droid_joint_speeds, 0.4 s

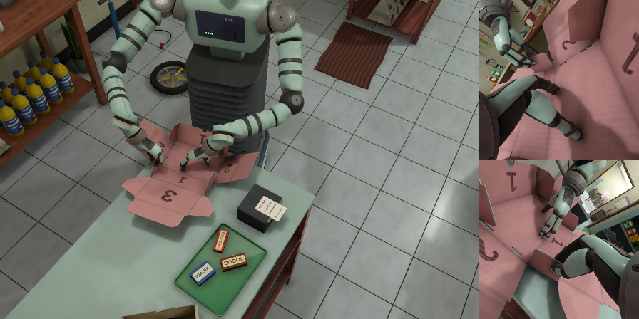R joints 63 37 -45 68 107 -75 -30, 601 -116 866, 10 -2 -99, 20 98 0, 0, tips 12 34 104, 17 44 105, 5 45 104. L joints 57 29 -51 78 84 -63 -4, 548 18 813, 4 -2 -100, -39 92 -3, 81, tips 13 9 104, 18 -88 105, 4 -87 105. Torso joints 237. Base. Camera 1463 382 2180, -58 -13 -80, -23 97 2

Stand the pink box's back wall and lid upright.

[-0.21, 0.20, -0.02, 0.64, -0.53, 0.33, 0.21, 1.00, 0.000, 0.000, 0.000, 0.000, 0.000, 0.000, 0.000, 0.000, 0.000, 0.00, 0.00, 0.00, 0.00, 0.00, 0.00, 0.00, 0.00, -0.001, -0.003, 0.002, 0.000, 0.000, 0.000, -0.003, -0.002, 0.002, 0.000, 0.000, 0.000, 0.000]
